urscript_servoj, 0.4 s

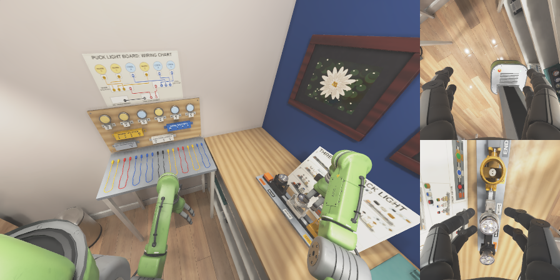R joints 21 7 65 46 109 160 -39, 532 -369 193, 1 0 -100, -61 79 -1, 52, tips 19 -34 147, 18 34 146, -18 33 146, -18 -34 146. L joints 8 -27 49 94 67 -156 149, 391 243 78, 0 0 -100, 0 -100 0, 126, tips 18 74 147, 18 -74 147, -18 -74 147, -18 74 147. Torso joints 775. Base. Camera 118 18 794, 77 17 -62, 22 -98 0
servoj([0.3639, 0.1241, 1.1320, 0.7981, 1.9109, 2.7927, -0.6852]) # right
rq_move(151) # right
set_thumb([0.019, -0.034, 0.147]) # right
set_index([0.018, 0.034, 0.146]) # right
set_middle([-0.018, 0.033, 0.146]) # right
set_ring([-0.018, -0.034, 0.146]) # right
servoj([0.1467, -0.4662, 0.8529, 1.6389, 1.1716, -2.7279, 2.5929]) # left
rq_move(0) # left
set_thumb([0.018, 0.074, 0.147]) # left
set_index([0.018, -0.074, 0.147]) # left
set_middle([-0.018, -0.074, 0.147]) # left
set_ring([-0.018, 0.074, 0.147]) # left
set_torso([0.775])
set_base([0.000, 0.000, 0.0000])

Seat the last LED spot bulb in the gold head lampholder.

servoj([0.4674, -0.0548, 1.2416, 0.8571, 1.9261, 2.7748, -0.8081]) # right
rq_move(150) # right
set_middle([-0.018, 0.034, 0.146]) # right
servoj([0.1461, -0.4625, 0.8508, 1.6364, 1.1702, -2.7267, 2.5922]) # left
set_base([0.000, 0.000, 0.0004])
